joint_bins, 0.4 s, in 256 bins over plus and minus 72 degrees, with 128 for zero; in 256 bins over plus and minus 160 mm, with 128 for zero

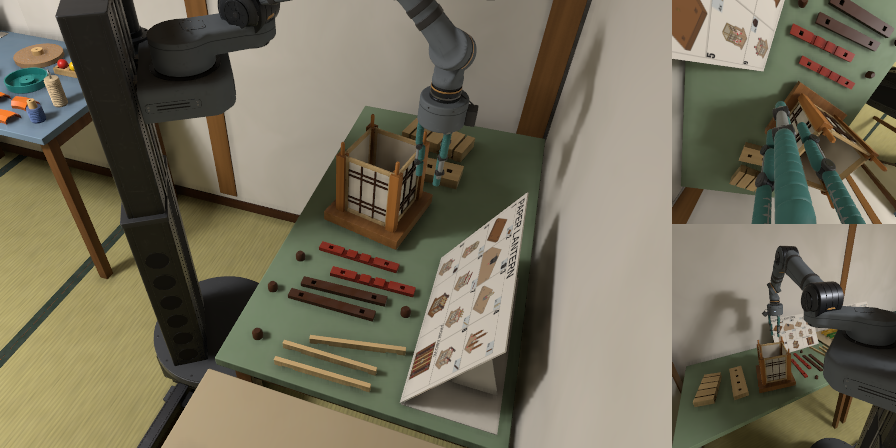R joints -9 47 57 79 -14 52 8, 569 -248 242, 0 1 -100, -86 -50 0, 42. Torso joints 915. Base. Camera 115 -1142 999, 18 70 -69, 97 -24 0

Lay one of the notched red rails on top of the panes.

126 149 138 140 135 103 100 104 129 128 128 128
